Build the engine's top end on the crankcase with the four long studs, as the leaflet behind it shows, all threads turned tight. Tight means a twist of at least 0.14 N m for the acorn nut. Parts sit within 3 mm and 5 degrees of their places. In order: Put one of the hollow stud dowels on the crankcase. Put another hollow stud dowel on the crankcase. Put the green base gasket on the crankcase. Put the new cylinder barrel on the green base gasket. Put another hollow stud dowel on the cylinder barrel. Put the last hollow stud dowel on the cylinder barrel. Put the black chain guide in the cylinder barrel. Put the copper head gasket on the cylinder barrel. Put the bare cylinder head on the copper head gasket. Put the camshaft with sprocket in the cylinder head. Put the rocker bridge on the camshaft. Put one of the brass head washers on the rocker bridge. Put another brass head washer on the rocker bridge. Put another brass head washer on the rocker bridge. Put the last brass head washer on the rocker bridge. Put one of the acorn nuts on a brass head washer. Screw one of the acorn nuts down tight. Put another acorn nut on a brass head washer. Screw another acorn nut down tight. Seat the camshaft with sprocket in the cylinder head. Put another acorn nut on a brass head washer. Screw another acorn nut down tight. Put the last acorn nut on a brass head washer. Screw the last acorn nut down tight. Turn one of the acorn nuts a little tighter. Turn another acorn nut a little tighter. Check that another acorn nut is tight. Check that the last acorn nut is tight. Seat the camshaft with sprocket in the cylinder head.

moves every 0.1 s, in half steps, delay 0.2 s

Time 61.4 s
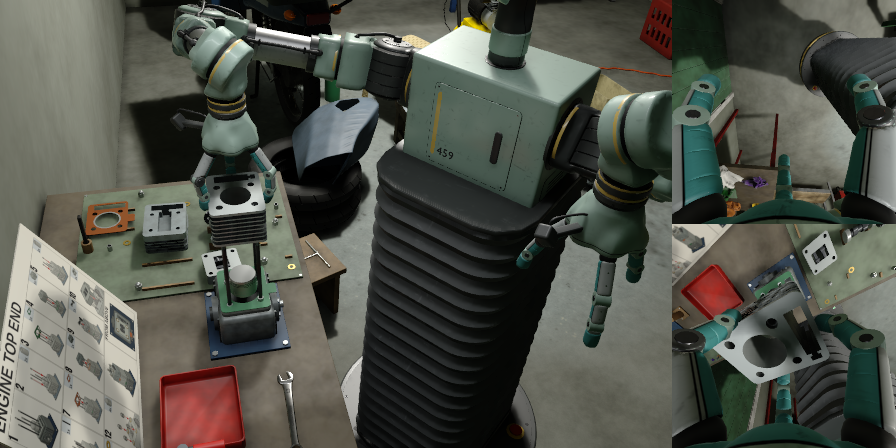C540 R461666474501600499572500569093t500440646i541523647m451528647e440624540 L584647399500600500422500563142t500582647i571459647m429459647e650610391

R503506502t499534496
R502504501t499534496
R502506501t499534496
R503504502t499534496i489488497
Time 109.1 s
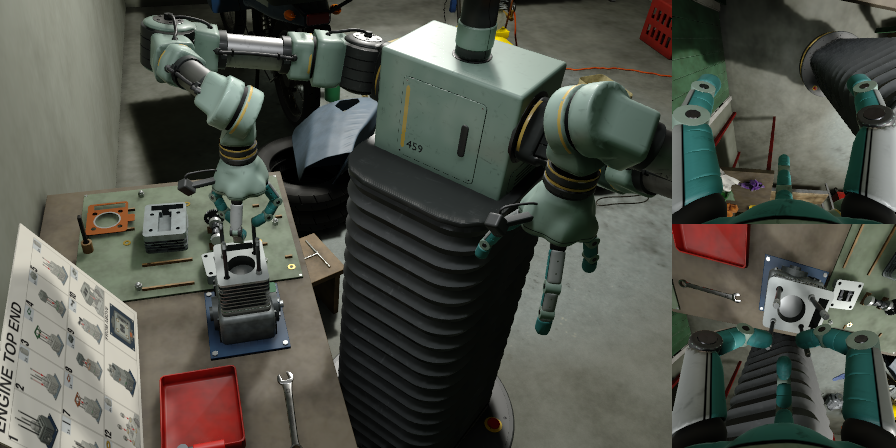C540 R462680467500600499509501600030t500477632i519512632m481511633e427623528 L570647404500600500422500563142t500582647i571459647m429459647e636610395

R371514572502568501500
R374520571502570501500
R375524569502574501500
R375528569501576503500
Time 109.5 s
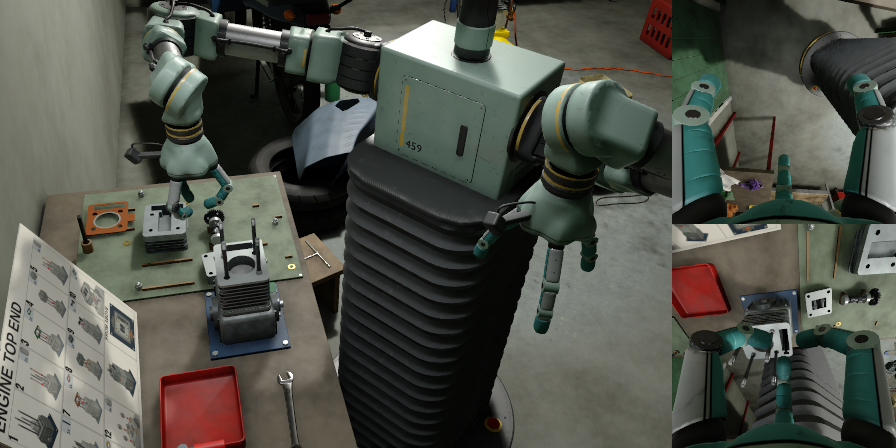C540 R439680480501600500545500589030t500477632i520512632m481511633e426626549 L570646404500600500422500563142t500582647i571459647m429459647e636610395

R375532569501576503500
R375534569501576503500
R375538569499574502500
R377542569500574500500
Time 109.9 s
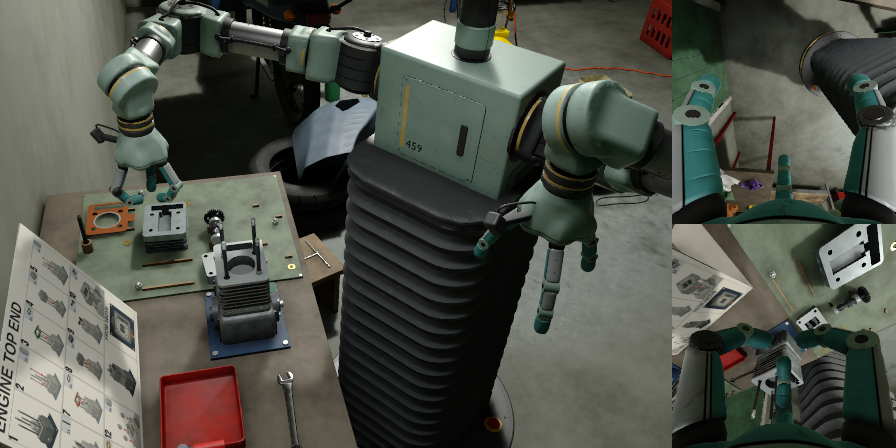C540 R415686492501600500581499559030t500477632i520512632m481511633e427631562 L570646404500600500422500563142t500582647i571459647m429459647e636610395

R380546568502570501500
R382552565502566501500
R390560560501558503500
R400566554501552503500
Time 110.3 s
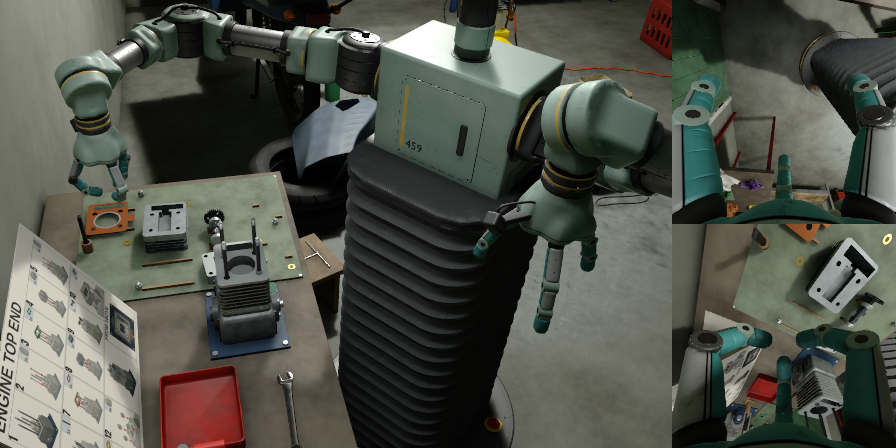C540 R392694505501600500599499516030t500477632i520512632m481511633e428635566 L570646404500600500422500563142t500582647i571459647m429459647e636610395

R422566542501538503500
R445564530501526503500
R472550516
R489536507499506502500
